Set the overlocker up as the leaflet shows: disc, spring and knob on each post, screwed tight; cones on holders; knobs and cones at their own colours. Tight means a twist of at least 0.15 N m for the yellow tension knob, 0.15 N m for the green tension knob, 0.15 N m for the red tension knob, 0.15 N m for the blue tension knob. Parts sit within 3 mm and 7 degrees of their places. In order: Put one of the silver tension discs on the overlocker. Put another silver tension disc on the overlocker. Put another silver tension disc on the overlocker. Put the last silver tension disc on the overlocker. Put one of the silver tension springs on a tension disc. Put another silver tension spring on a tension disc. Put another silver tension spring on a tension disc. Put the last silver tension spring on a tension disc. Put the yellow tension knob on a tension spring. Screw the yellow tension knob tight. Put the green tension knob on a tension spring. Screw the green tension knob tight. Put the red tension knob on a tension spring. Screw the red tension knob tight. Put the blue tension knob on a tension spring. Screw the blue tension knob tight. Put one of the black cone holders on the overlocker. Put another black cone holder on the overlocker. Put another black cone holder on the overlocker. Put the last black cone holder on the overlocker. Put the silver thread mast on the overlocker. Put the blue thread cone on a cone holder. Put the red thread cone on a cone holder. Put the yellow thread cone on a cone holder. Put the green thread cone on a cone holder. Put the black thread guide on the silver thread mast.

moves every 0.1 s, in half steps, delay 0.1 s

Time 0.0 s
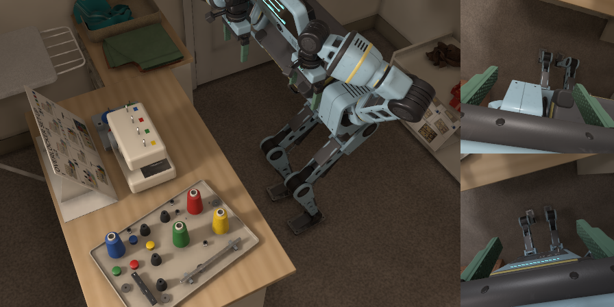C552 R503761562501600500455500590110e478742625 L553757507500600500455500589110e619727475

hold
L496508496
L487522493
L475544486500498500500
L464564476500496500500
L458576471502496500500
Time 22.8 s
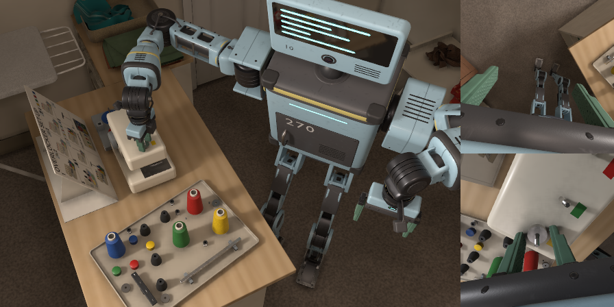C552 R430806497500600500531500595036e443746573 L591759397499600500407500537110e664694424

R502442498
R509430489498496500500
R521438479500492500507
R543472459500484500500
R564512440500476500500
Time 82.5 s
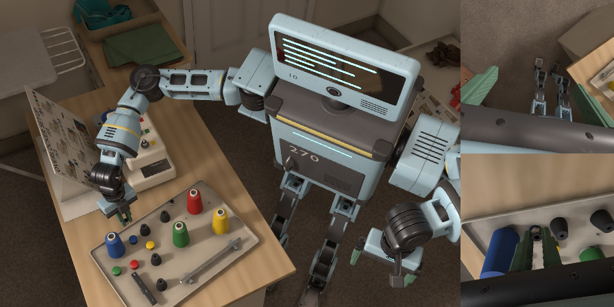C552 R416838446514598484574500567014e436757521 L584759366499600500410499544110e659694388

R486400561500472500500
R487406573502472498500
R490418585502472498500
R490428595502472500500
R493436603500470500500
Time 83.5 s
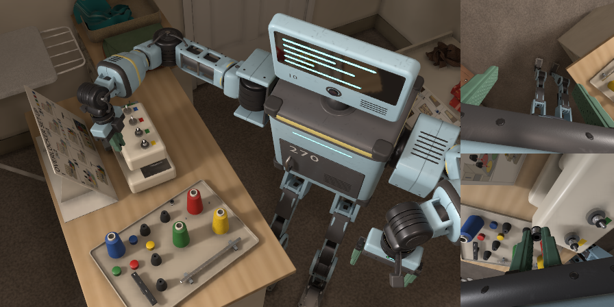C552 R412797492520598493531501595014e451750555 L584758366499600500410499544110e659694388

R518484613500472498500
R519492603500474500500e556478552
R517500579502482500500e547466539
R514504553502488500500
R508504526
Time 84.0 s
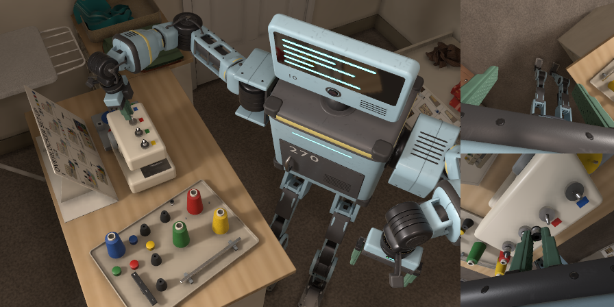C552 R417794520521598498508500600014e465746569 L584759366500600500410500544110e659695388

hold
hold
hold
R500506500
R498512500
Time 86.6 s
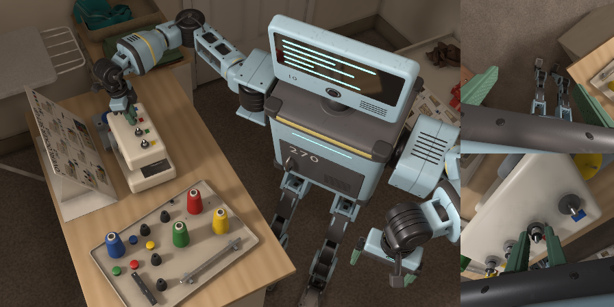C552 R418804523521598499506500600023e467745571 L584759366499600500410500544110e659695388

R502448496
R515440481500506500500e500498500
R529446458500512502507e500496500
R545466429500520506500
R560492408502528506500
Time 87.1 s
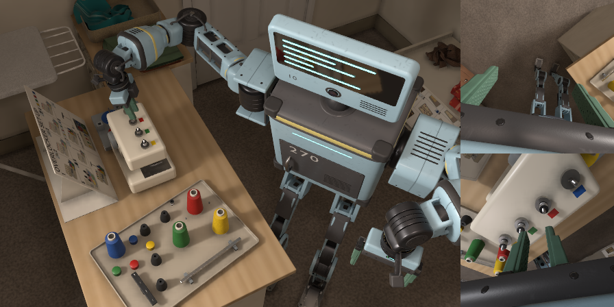C552 R422791517519598497512500599030e467744571 L584758366499600500410500544110e659694388

R565514399503532508500
R565532399503534508500
R562548404501534508500e466506470
R558562408500534506500e457512461
R551578416502534506500
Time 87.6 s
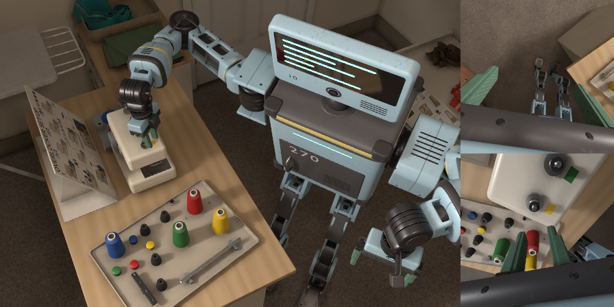C552 R439798491511599496541500591030e462743566 L584758366499600500410500544110e659694388

R545592427503534508500
R536604439503534508500
R527610454502534506500
R518614469504532506500
R511608481504530506500
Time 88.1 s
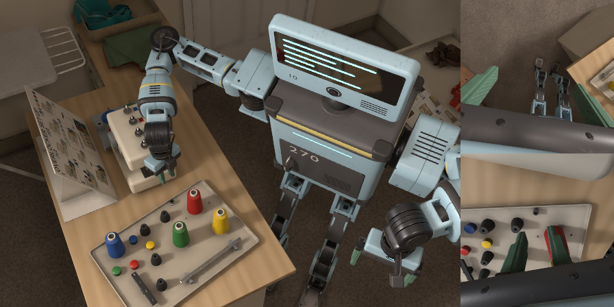C552 R449828474503600498569499572030e446748548 L584759366500600500410500544110e659694388

R505588492504524506500
R500562498502516504500
R500532500500508502500
R500512500
hold
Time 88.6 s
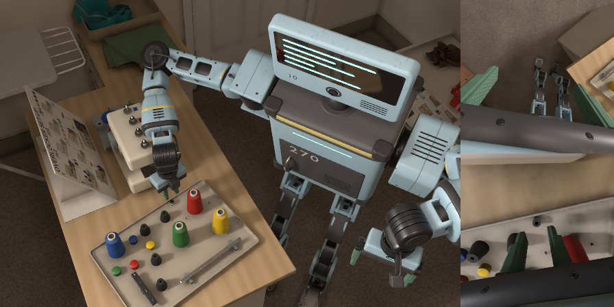C552 R450842473500600500578500563030e443753542 L584759366499600500410500544110e659694388

hold
R498518500
R498538500
R498544500
R500538500
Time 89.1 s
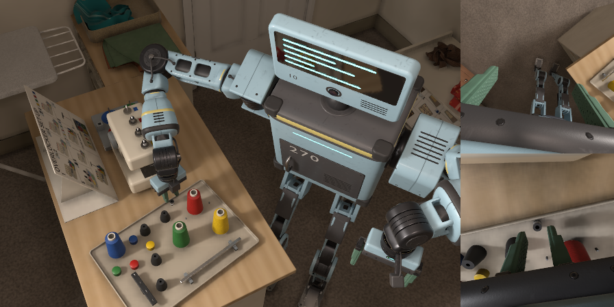C552 R450847473500600500578500563030e442754540 L584759366499600500410500544110e659694388

R500528500
R500520500
R498510500
R500504500
hold
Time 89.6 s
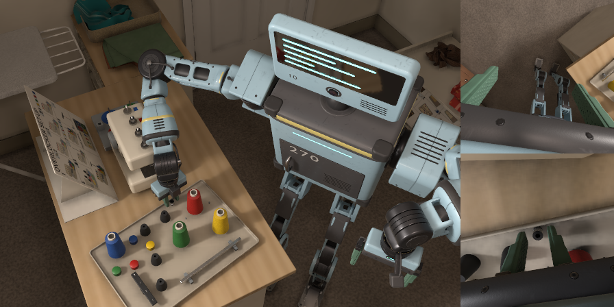C552 R450853473500600500578500563030e441757537 L584759366499600500410500544110e659694388

R502500500500500500493
R500500500
hold
R500500500500500500493
hold
R500500500500500500494
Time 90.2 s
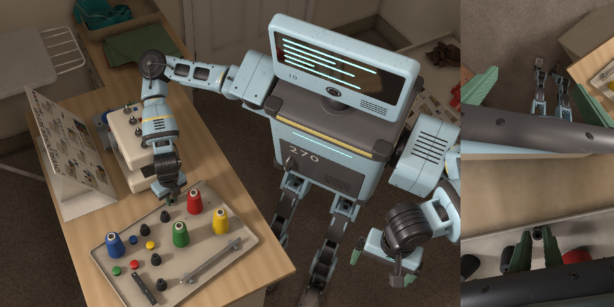C552 R450853473500600500578500563016e441757537 L584759366499600500410500544110e659694388

hold
R500500500500500500495
R500500500
R500500500500500500495
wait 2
R500470500
R500436502500504500500
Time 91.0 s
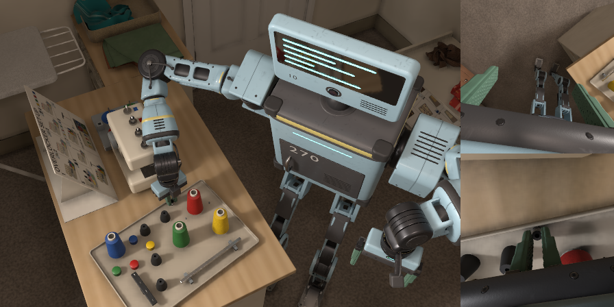C552 R450853473500600500578500563014e441757537 L584759366499600500410500544110e659694388

R498408504500514500500
R497392508500522500500
R491382515502532500500e525470548
R487380521502540500500e529480550
R484382529500542498500
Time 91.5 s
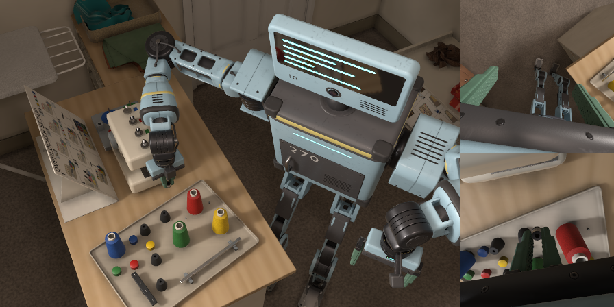C552 R448825475500600500589500546014e446749547 L584759366500600500410500544110e659694388

R477384540500542500500
R470394556502544500500
R461402569502544498500
R449420582502544498500e552494555
R442438592502544500500e553498551
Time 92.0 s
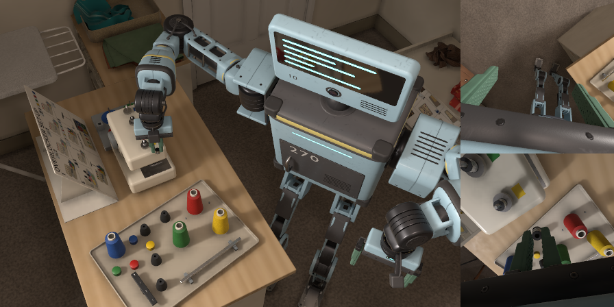C552 R440796489500600500600500508014e457744562 L584759366499600500410499544110e659694388

R437458600502542500500e555496548
R435476605500542500500e553492541
R433490607500542500500e546494533
R433504607502542500500e536494524
R435514601502542500500e525496516
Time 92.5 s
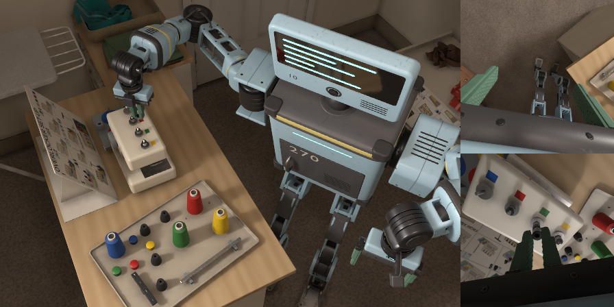C552 R423788516501600500595499469014e471743574 L584759366499600500410499544110e659694388

R438518592502538502500e515500509
R451520573502528502500
R465518550500518502500
R482510525
hold
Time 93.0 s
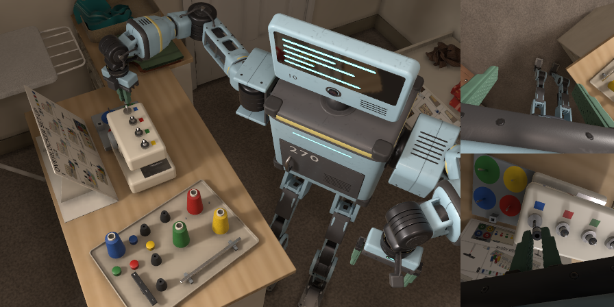C552 R410793536501600500584500445014e475743576 L584759366499600500410500544110e659694388

R500502500502500500500
hold
hold
R498506498
R498512496
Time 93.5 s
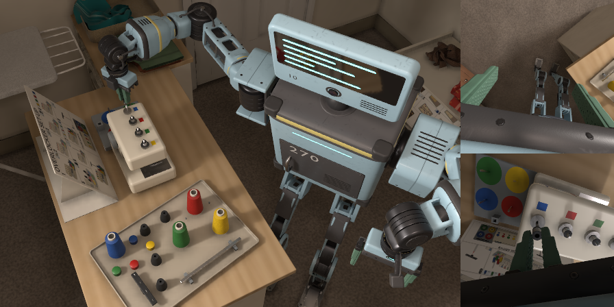C552 R410793536500600501584500445014e475742576 L584759366499600500410500544110e659694388

R500514498
R500512498
R500510500
R500508500
hold
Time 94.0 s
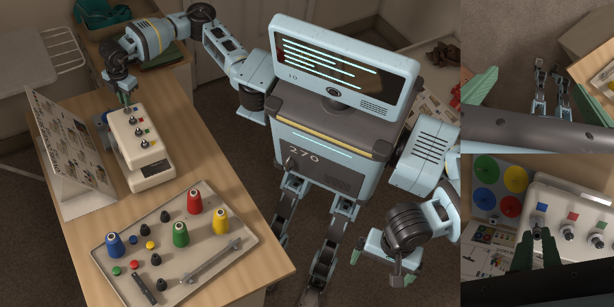C552 R410796535501600501584500445014e475743576 L584759366499600500410500544110e659694388

hold
hold
R500514500
R500526500
R500526500
R500520500
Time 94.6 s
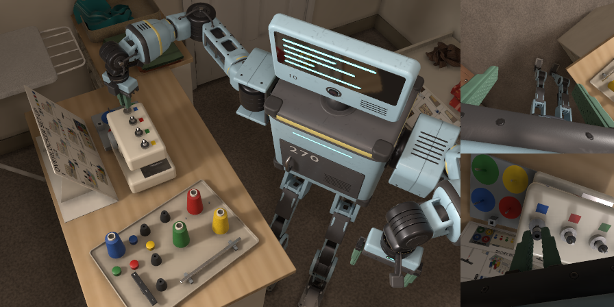C552 R410800535501600501584500445014e475743576 L584759366499600500410500544110e659694388

R500510500
hold
hold
R500500500500500500514
R500500500500500500509
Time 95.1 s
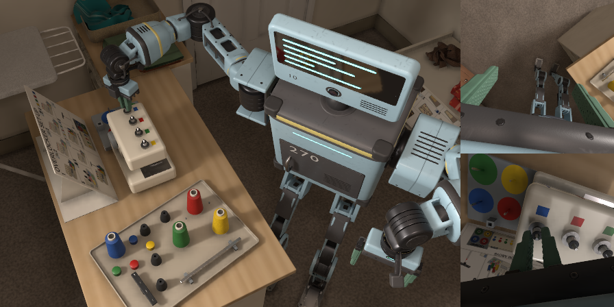C552 R410802536500600501584500445014e475743576 L584759366499600500410500544110e659694388

hold
hold
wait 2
R500472498e500504500
R500444494500500500520e498500498
R502436472500496500500
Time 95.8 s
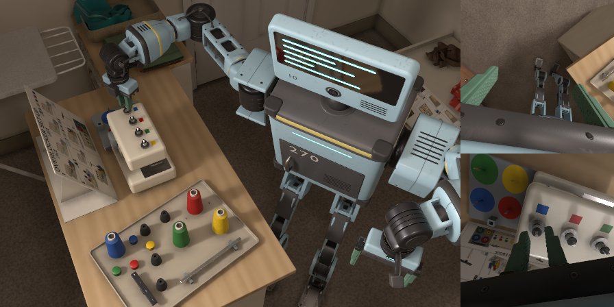C552 R410798535500600501584500445024e475743576 L584759366500600500410500544110e659694388

R506446441500490500500
R510472407500482500500
R512498383500474500500e443508460
R516518373500470500500e437514450
R518532375500470500500
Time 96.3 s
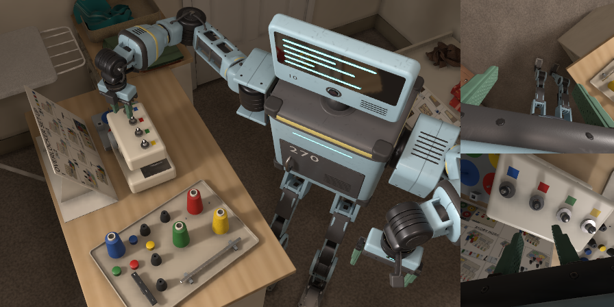C552 R412790513500600501591500459043e467743570 L584758366499600500410500544110e659694388

R520542376500468500500
R520546378498468500500
R522552382498468500500
R524558384498468500500
R529562388500468500500
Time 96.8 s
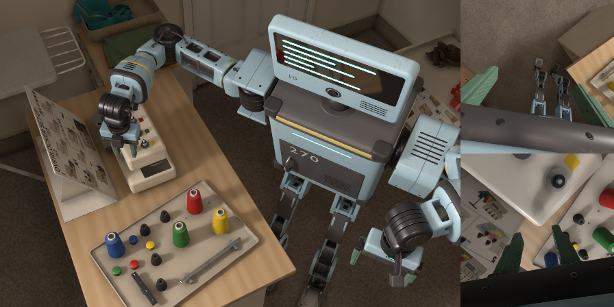C552 R418803481500600501599500487043e450746553 L584759366500600500410500544110e659694388

R529566390500468500500
R531570392498468500500
R531574396498468500500
R534576402498470500500e474530406
R536580403498470500500e482532405
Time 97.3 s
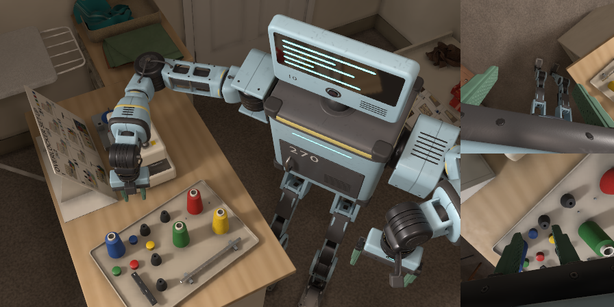C552 R426822452500600501599500517043e438755529 L584759366500600500410500544110e659694388

R534580412498470500500
R535584425500472500500
R526572446500480502500
R516554467498488502500
R507528485498494500500
